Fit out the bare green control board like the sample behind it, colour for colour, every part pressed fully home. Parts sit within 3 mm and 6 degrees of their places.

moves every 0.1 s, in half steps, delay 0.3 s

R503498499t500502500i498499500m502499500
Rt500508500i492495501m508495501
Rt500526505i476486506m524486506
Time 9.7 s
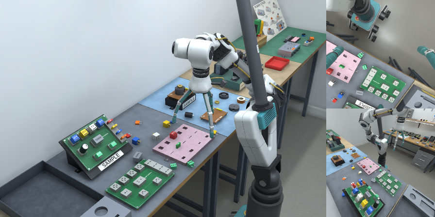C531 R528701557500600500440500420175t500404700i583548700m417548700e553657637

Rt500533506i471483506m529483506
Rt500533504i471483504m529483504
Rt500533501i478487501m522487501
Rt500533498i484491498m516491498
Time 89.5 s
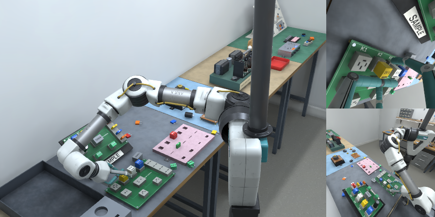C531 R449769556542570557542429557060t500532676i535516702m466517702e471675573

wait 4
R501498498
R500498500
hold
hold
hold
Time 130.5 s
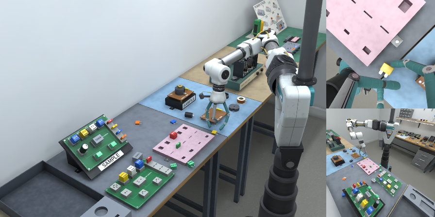C531 R557772650493598484542517589054t500537672i527516700m473515700e629682716

hold
hold
R501498498
hold
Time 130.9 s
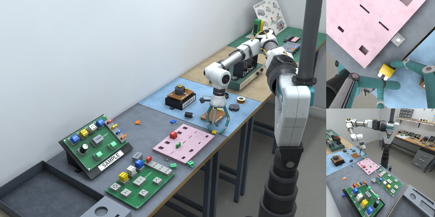C531 R558777650493598484542518589054t500537672i527516700m473515700e628682717

Ri494496500m506497500
hold
hold
hold
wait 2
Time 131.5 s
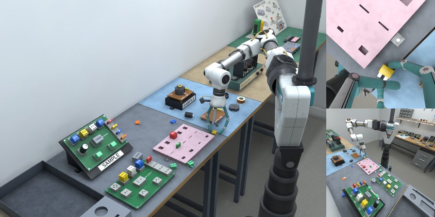C531 R558777650493598484542518589045t500537672i522512700m478512700e628682717

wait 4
R516498499
R530498502502498501500
R547498503502484501500
R552498503500468500500
R539498502500448500500
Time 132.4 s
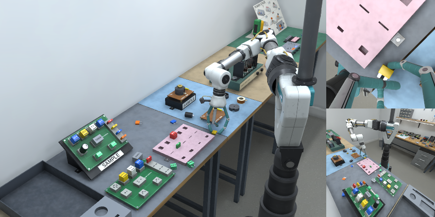C531 R558777650493598484542518589044t500537672i521512700m479512700e629682717

R522498500500436500500
R508498497500428500500
R505498498501428498500
R505500498501426498500
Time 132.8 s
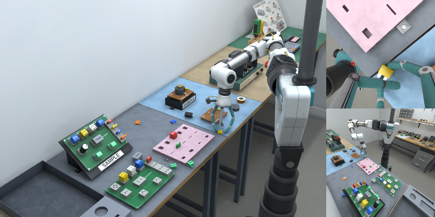C531 R566777651495598483527518595044t500537672i521512700m479512700e638684715

R505498498500428500500
R505498498500432500500
R505498498500438500500
R504498497500448500500
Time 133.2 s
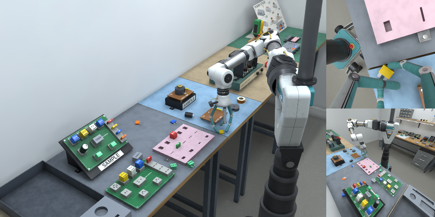C531 R568777651503598483484517597044t500537672i521512700m479512700e633682716

R503498499502460501500
R503498499502476501500
hold
hold
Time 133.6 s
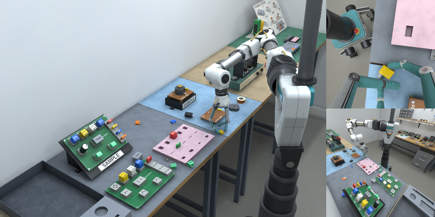C531 R569777651510598486445517582044t500537672i521512700m479512700e626681717

hold
Ri504503500m496502500
hold
Ri503502500m497502500
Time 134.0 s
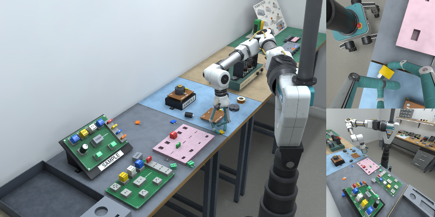C531 R570777651511599487439517577044t500537672i521512700m479512700e625681717

hold
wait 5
R501470498498494499500
R499444497496486496500
R498430499491468491500
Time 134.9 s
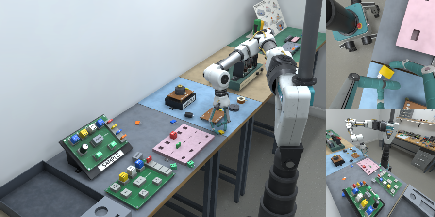C531 R569777651511599487439517578050t500537672i525515700m475514700e625681717

R496438498487450485500
R493456496485436481500
R491472496485432477500
R492486494487432476500
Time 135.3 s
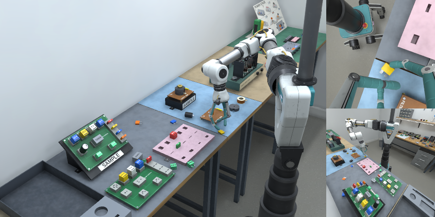C531 R570769651516598485431521569050t500537672i525515700m475514700e626681717

R495494493490432475500e394480488
R496498491493430474500
R496500491495430473500
R496500491498430472500
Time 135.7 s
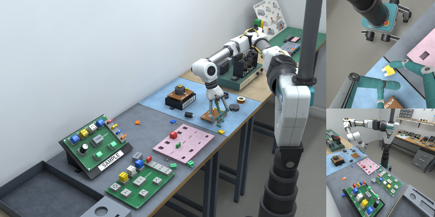C531 R569764651537592488412539529050t500537672i525515700m475514700e608677716

R496502489503432472500
R497500487504432473500e379492447
R498502486508432475500
R500502487509438478500
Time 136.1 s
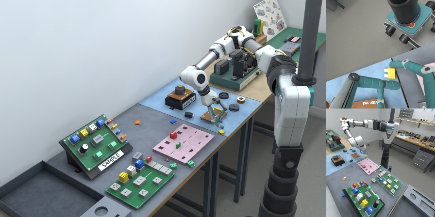C531 R569764651552585503415552494050t500537672i525515700m475514700e591675712

R501504489509446482500
R504504493509456487500
R504504493507466490500
R503504495505480494500
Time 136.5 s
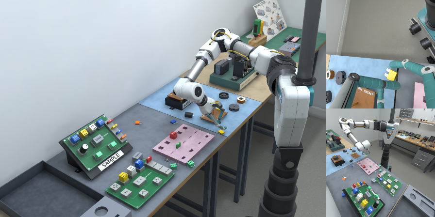C531 R569764651558576530433565466050t500537672i525515700m475514700e569674702

hold
hold
hold
hold
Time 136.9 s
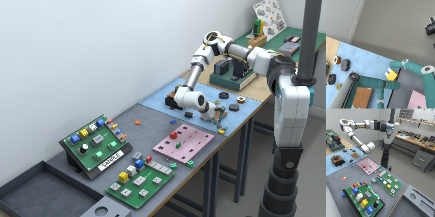C531 R569764651556571544444571456050t500537672i525515700m475514700e559675694

Rt500505496i496498500m504498500
Rt500504497
hold
hold
hold
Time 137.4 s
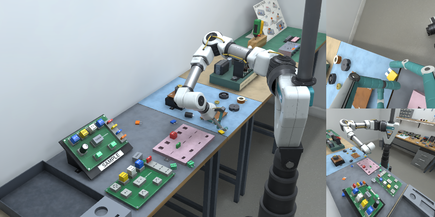C531 R569765651556571544445571456050t500538671i524514700m476514700e558676694

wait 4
R500516509500502500500
R496534516500506500500
R497548519500508500500e511516510
R498548513
R500540504
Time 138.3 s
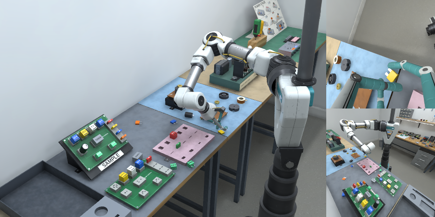C531 R569765651556571543444571456047t500541669i521513700m479512700e559676694

R500530500
R501516498
hold
R501500498
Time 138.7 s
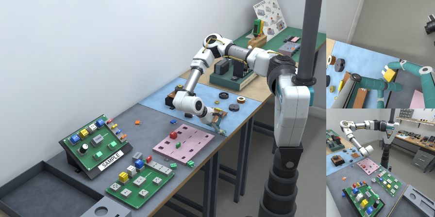C531 R568774654558571541443571458047t500541669i521513700m479512700e559680694

hold
hold
Ri496497500m504498500
hold
hold
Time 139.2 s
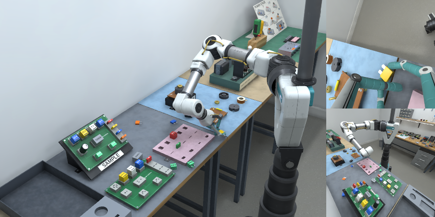C531 R568776654557571541443571458047t500541669i521513700m479512700e559680694

Ri495498499m505497499
Ri493498498m507496498
Ri491498497m509496497
Ri489499497m511497497
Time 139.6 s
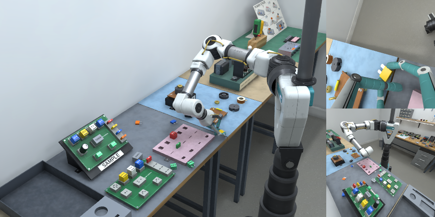C531 R568776654557571541443571458044t500541669i520510700m480511700e559680694

Ri488499497m512499497
Ri487500497m514501497
hold
hold
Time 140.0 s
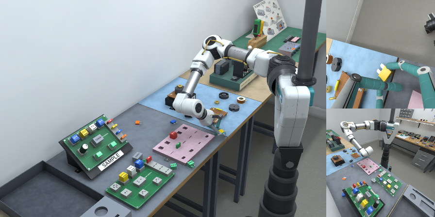C531 R568776654557571541443571458042t500541669i518510700m481508699e559680694

R498478495500504500500
R494458490500510500500
R476444472500524500500
R459448457500536500500
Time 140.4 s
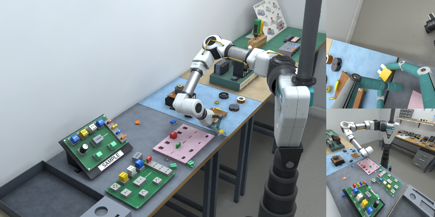C531 R568776654558571541443571458043t500541669i518511700m482510700e559680694

R437460438500546500500
R429472427500550500500e472502475
R424484420502552501500e463506466
R421490416502552501500e462510463
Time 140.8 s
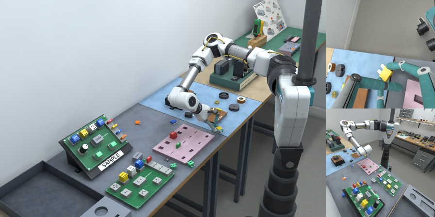C531 R563768649563571532437571468043t500541669i518511700m482510700e559678695

R421496416500552500500e466518465
R423498417500552500500e474520471
R425498418499552502500e476522472
R425498418499552502500e478520473
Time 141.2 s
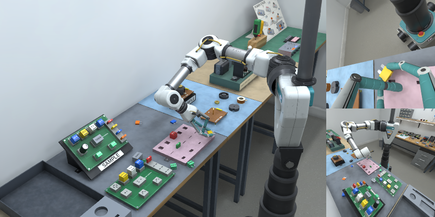C531 R550765633570571511430571490043t500541669i518511700m482510700e553678689

R426498419499552502500
R426498421499552502500
R428498420499552502500
R431498423500552500500
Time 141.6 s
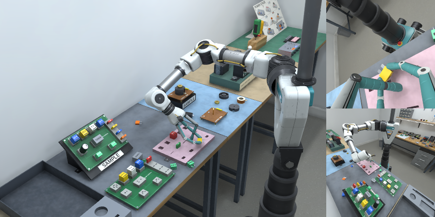C531 R536765618570571488430571512043t500541669i518511700m482510700e548682683

R441498430500546500500
R451498442500540500500e494508490
R470498463499526502500
hold
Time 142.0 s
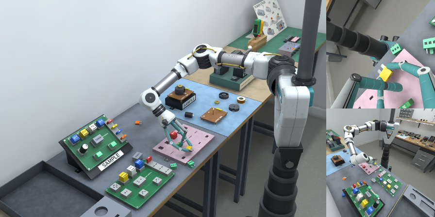C531 R521765601562570465439571535043t500541669i518511700m482510700e544686678

hold
hold
hold
B504506500
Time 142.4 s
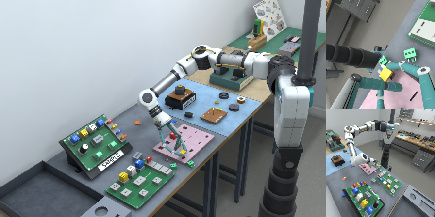C531 R516765596557571458443571542043t500541669i518511700m482510700e543686677

B511517500
B519531499
B525542499
B530550499
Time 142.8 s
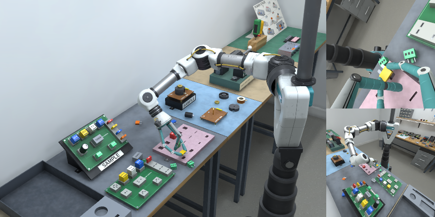C531 R515765596557571458443571541043t500541669i518511700m482510700e543686677

R501496489 B532552499
B532551499
B530546499
R504498509500500500500 B525539499
